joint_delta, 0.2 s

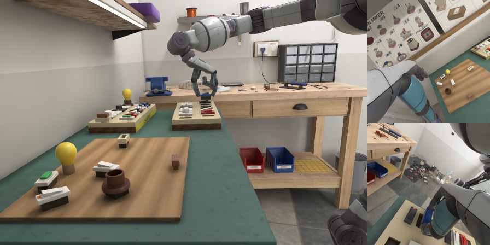R joints 113 63 -104 95 109 -108 -148, 574 -448 99, 0 1 -100, -100 0 0, 30, tips 22 24 153, 22 92 155, 9 56 79. L joints 87 62 -28 123 70 -105 44, 610 330 413, 0 0 -100, -100 0 0, 119, tips 22 14 152, 30 -130 154, 6 -130 154. Torso joints 483. Base. Camera 585 748 261, 8 -97 -24, -100 -7 -4

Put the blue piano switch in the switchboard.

R492499497500485499480484t502520496i503480496m500500500 L499500500500500500500500 B500500500
